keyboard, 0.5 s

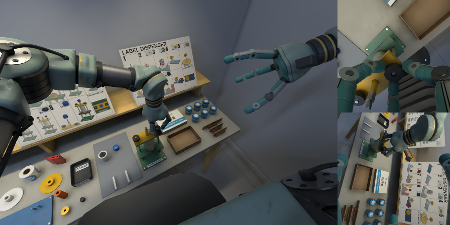R 202 227 324, -79 60 12, -16 -40 90, 142, tips 0 -82 147, 71 41 147, -71 41 147. L -51 475 348, 0 100 0, 96 0 26, 29, tips 0 23 146, 18 -12 147, -20 -11 146. Base. Camera 1499, 0 73 68, 100 0 0

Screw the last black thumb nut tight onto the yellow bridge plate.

L> d1 f1 w1 q35 x1 thumb 0 -1 0
